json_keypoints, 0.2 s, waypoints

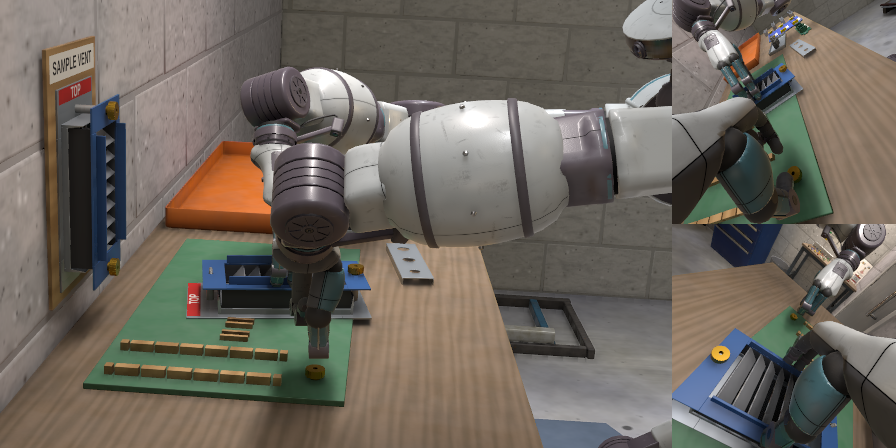R 781 205 70, 3 2 -100, -16 99 1, 97, tips 21 0 153, 30 117 154, 6 118 154. L 724 472 52, 0 -4 -100, -13 99 -4, 18, tips 25 -31 133, 26 -84 135, 9 -54 93. Base. Camera 688 1595 512, 1 -96 -26, -100 -3 5
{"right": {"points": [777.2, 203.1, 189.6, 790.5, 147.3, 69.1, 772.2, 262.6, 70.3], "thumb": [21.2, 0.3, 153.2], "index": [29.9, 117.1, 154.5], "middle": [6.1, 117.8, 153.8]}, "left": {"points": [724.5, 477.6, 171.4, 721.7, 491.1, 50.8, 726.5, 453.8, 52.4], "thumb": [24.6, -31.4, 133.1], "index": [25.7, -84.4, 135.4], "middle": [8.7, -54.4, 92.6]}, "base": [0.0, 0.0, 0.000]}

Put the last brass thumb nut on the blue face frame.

{"right": {"points": [779.2, 203.3, 178.6, 790.7, 153.8, 58.5, 774.7, 254.7, 58.8], "thumb": [23.0, 28.3, 153.3], "index": [29.4, 99.2, 155.6], "middle": [5.5, 107.9, 154.2]}, "left": {"points": [727.4, 476.7, 152.5, 724.3, 490.8, 31.9, 729.7, 453.9, 33.2], "thumb": [24.6, -31.7, 133.9], "index": [25.7, -84.5, 135.4], "middle": [8.7, -54.0, 91.9]}}
